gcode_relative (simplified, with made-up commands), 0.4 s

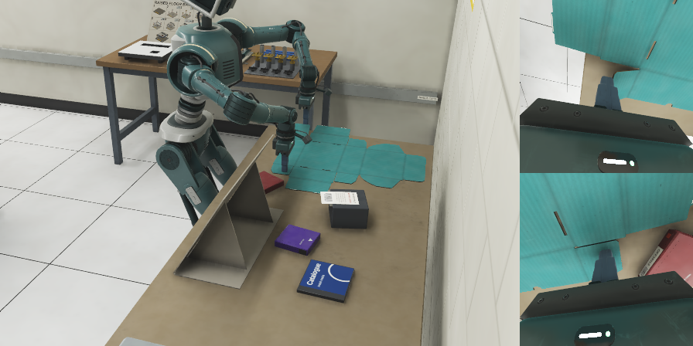R 374 -170 815, 0 -1 -100, 0 -100 1, 0. L 384 193 858, 0 2 -100, -2 -100 -2, 0. Base. Camera 740 -1988 1757, -22 86 -46, 97 25 1

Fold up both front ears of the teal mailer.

T1 G91 G1 X-0.5 Y-0.1 Z-0.2 A0.0 B-0.1 C0.4 S0.4
T2 G91 G1 X-1.6 Y-59.3 Z4.6 A-2.3 B0.2 C-0.3 S0.5
